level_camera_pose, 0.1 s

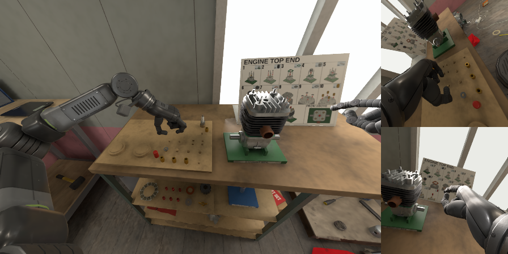R 360 232 233, -32 82 47, 30 -38 87, 0, tips 33 78 94, 29 110 121, 5 40 64, -10 38 59, -22 37 55. L -94 322 356, 1 100 0, -100 1 -5, 17, tips 18 -24 107, 17 -69 108, 6 -43 74, -10 -40 66, -22 -39 60. Base. Head 25 30. Camera 411, -5 64 77, 100 8 0
R590558308468582547530462587000t500500500i500500500m500500500r500500500l500500500 L476581339501600500400501495017t500500500i500500500m500500500r500500500l500500500 B500500500 E500500

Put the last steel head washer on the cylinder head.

Rt500501500r500499500 L468587340500600500400500507017i500499500r500500499
